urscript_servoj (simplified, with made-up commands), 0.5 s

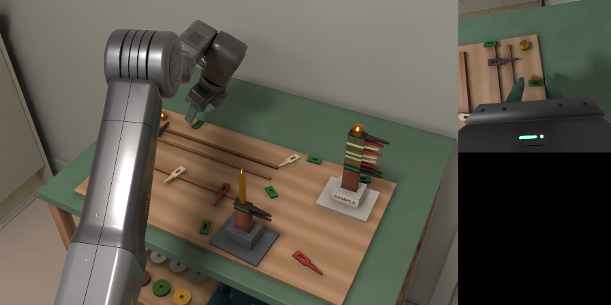R joints -8 67 38 28 66 103, 793 140 872, 12 46 -88, 97 -25 0, 43. Torso joints 447. Base. Camera -165 -300 1655, 70 26 -66, 31 -95 -4
servoj([-0.1353, 1.1679, 0.6657, 0.4964, 1.1550, 1.7925])
rq_move(154)
set_torso([0.447])
set_base([0.000, 0.000, 0.0000])

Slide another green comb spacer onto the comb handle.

servoj([-0.1334, 1.1871, 0.6698, 0.5016, 1.1356, 1.7786])
